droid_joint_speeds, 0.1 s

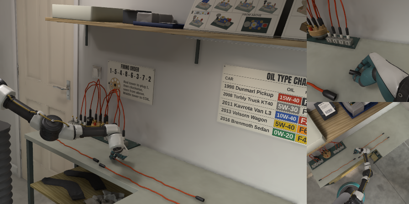R joints 21 60 50 103 -65 -22, 444 -594 826, 12 57 -81, 98 -21 0, 4, tips 15 32 124, 16 58 126, 7 44 64, -10 41 58, -21 40 52. Torso joints 316. Base. Camera -978 -1599 1595, 85 47 -25, 49 -87 6

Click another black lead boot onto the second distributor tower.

[0.00, 0.00, 0.00, 0.00, 0.00, 0.00, 1.00, 0.000, 0.000, 0.000, 0.000, 0.000, 0.000, 0.000, 0.000, 0.000, -0.008, 0.016, -0.013, 0.000, 0.000, 0.000, 0.000, 0.000, 0.000, 0.00]
